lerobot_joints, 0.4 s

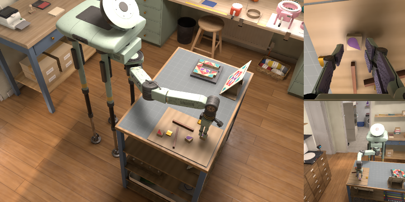R joints 46 109 -92 56 -73 99 15, 842 -185 74, 0 0 -100, -6 -100 0, 44. Torso joints 580. Base. Camera 1055 -1203 1455, -32 57 -75, 86 51 2
{"j1.pos": 46.0, "j2.pos": 109.1, "j3.pos": -92.2, "j4.pos": 56.0, "j5.pos": -72.7, "j6.pos": 98.6, "j7.pos": 14.5, "grip.pos": 36, "t1.pos": 580.0, "forward.pos": 0.0, "left.pos": 0.0, "turn_left.pos": 0.0}

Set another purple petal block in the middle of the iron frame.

{"j1.pos": 46.6, "j2.pos": 108.0, "j3.pos": -92.7, "j4.pos": 57.8, "j5.pos": -73.3, "j6.pos": 97.1, "j7.pos": 15.3, "grip.pos": 36, "t1.pos": 580.0, "forward.pos": 0.0, "left.pos": 0.0, "turn_left.pos": 0.0}
